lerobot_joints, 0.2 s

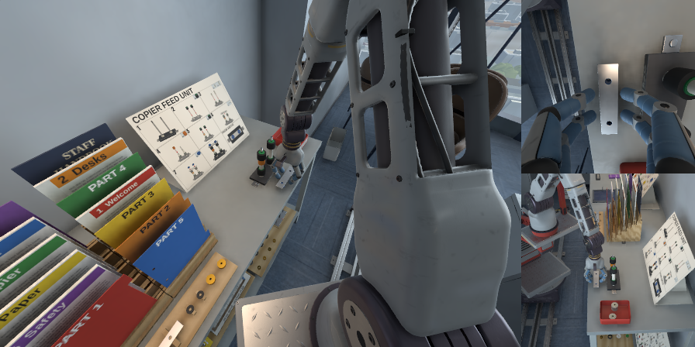R joints 0 37 118 0 25 -49, 781 -1 26, 1 0 -100, 65 76 0, 35, tips 18 -26 146, 18 26 147, -18 26 146, -18 -26 146. Torso joints 363. Head -9 47. Camera 307 177 574, 67 -11 -73, -16 -99 0
{"j1.pos": 0.1, "j2.pos": 36.5, "j3.pos": 118.3, "j4.pos": -0.4, "j5.pos": 24.6, "j6.pos": -48.8, "grip.pos": 28, "thumb_x.pos": 18.5, "thumb_y.pos": -25.7, "thumb_z.pos": 146.3, "index_x.pos": 18.4, "index_y.pos": 25.6, "index_z.pos": 146.7, "middle_x.pos": -18.4, "middle_y.pos": 26.4, "middle_z.pos": 146.3, "ring_x.pos": -18.4, "ring_y.pos": -26.4, "ring_z.pos": 146.3, "t1.pos": 363.4, "pan.pos": -9.3, "tilt.pos": 47.2}

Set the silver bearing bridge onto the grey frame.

{"j1.pos": 0.1, "j2.pos": 37.0, "j3.pos": 118.4, "j4.pos": -0.5, "j5.pos": 24.1, "j6.pos": -48.8, "grip.pos": 22, "thumb_x.pos": 18.5, "thumb_y.pos": -21.9, "thumb_z.pos": 146.3, "index_x.pos": 18.4, "index_y.pos": 20.7, "index_z.pos": 146.7, "middle_x.pos": -18.4, "middle_y.pos": 22.1, "middle_z.pos": 146.3, "ring_x.pos": -18.4, "ring_y.pos": -22.1, "ring_z.pos": 146.3, "t1.pos": 363.4, "pan.pos": -9.4, "tilt.pos": 47.2}
